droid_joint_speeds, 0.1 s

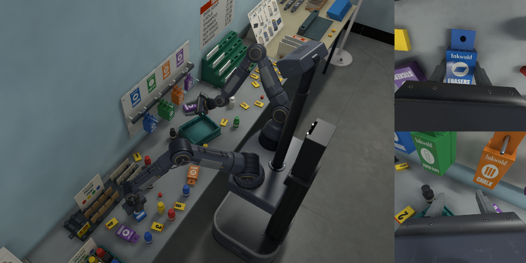R joints 1 45 18 118 13 -39 -54, 563 -34 152, 81 34 -49, 47 -87 18, 64. L joints 30 51 -28 68 10 50 -63, 444 583 15, 0 0 -100, -22 -98 0, 53. Torso joints 511. Base. Camera -203 1014 1533, 35 -53 -77, -83 -56 0

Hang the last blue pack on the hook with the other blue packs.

[0.65, -0.21, 0.00, -0.36, -0.66, 1.28, -0.05, 0.42, 0.00, 0.00, 0.00, 0.00, 0.00, 0.00, 0.00, 0.55, 0.000, 0.000, 0.000, 0.00]
